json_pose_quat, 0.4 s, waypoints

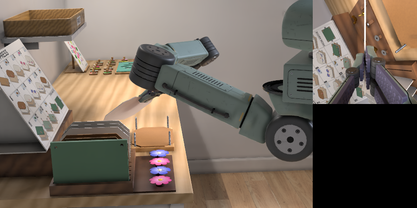R 757 -295 166, 78 17 -61, -63 18 -76, 1. Base. Camera -13 1129 587, 44 -86 -27, -89 -45 -3
{"arm": {"position": [0.757, -0.295, 0.166], "rotation": [0.385, -0.602, 0.664, -0.220], "gripper": 0.001}, "base": [0.000, 0.000, 0.000]}

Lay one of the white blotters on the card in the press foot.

{"arm": {"position": [0.713, -0.369, 0.128], "rotation": [0.466, -0.695, 0.469, -0.282], "gripper": 0.000}}
